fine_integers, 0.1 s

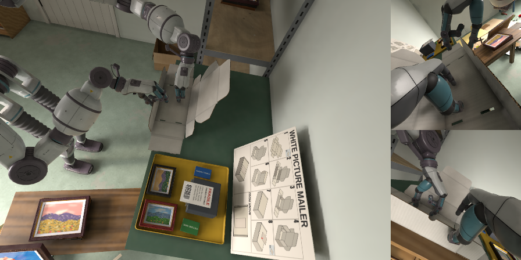R 664 7 937, 52 3 -85, 85 3 52, 37, tips 21 18 154, 21 95 154, 9 54 93. L 745 124 873, 0 -1 -100, -9 100 -1, 32, tips 21 -21 152, 22 -93 154, 9 -54 93. Base. Camera 818 -557 1692, 4 51 -86, 98 14 12
66403,702,93715,18843,19543,5668,3650,2105,1760,15378,2132,9484,15444,881,5416,9283,74490,12432,87272,-1469,31351,-176,3199,2148,-2117,15226,2155,-9309,15436,880,-5404,9308,0,0,0

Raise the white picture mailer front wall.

69375,716,93452,19391,19773,4978,1928,2105,2860,15278,2078,9464,15519,881,5417,9295,74511,12496,85724,-1454,31396,123,3626,2054,-2091,15335,2059,-10081,15532,879,-5407,9321,8,-4,2
